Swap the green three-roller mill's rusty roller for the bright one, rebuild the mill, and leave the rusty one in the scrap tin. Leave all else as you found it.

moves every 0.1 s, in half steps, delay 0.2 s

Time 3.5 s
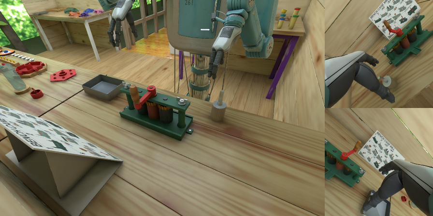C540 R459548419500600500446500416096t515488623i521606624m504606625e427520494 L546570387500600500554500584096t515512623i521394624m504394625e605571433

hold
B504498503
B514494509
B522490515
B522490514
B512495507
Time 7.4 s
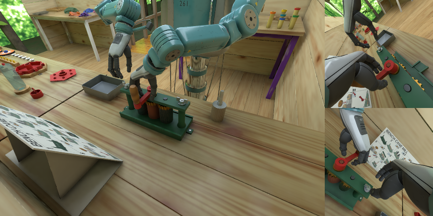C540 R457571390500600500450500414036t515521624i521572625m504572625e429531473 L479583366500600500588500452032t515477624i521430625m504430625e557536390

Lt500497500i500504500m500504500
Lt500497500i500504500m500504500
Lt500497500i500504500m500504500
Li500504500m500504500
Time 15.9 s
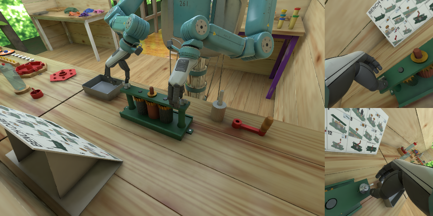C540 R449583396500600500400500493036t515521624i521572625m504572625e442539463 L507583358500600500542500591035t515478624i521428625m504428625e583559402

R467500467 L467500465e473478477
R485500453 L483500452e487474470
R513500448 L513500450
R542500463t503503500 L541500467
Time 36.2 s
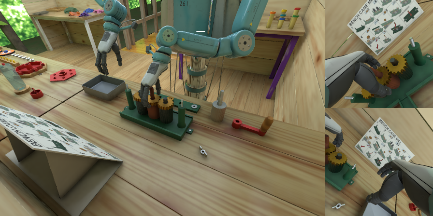C540 R441573408500600500450500413072t515503625i521590625m504590626e415498487 L484593375500600500550500587072t515497625i521410625m504410626e568557406

Lt500498500i500503500m500503500
L498500500t500496500i500505500m500505500
Lt500496500
Lt500496500i500505500m500505500
L500500500t500496500i500505500m500505500
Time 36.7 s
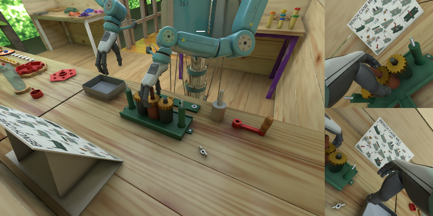C540 R441573408500600500450500413072t515503625i521590625m504590626e415498487 L484593375500600500550500587069t515496625i521412625m504412626e568557406

Lt500496500i500505500m500505500
Lt500496500i500505500m500505500
Lt500496500i500505500m500506500
Lt500496500i500505500m500506500
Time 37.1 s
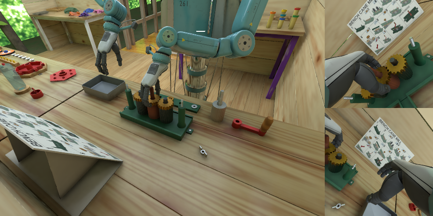C540 R441573408500600500450500413072t515503625i521590625m504590626e415498487 L483593375500600500550500587057t515491625i521419625m504419626e568557406

Lt500496500i499500500m500501500
Lt500493500i500504500m500502499
Lt501479497i500513498m500507498
Lt502467492i500522495m500513496
L500498500t503464491i499524494m500514496
L500486500t503463490i499526494m500516496
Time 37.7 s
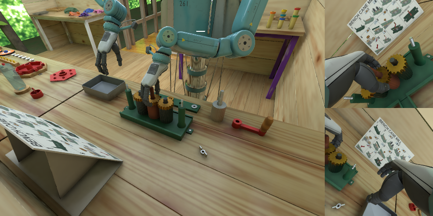C540 R441573408500600500450500413072t515503625i521590625m504590626e415498487 L483593375500600500550500587050t515487625i521422626m504422626e568557406

L500470500
L500450500i499525493
L500436500
L500420500e485478478
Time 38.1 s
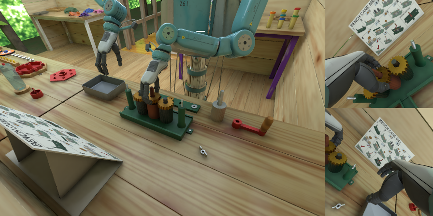C540 R441574408500600500450500413072t515503625i521590625m504590626e415499487 L483589375500600500550500587047t516486625i522424626m504423625e567557406

L502418500e483474475
L513434499
R502500499 L525456500
R517502488 L550480498500502500500e544498474
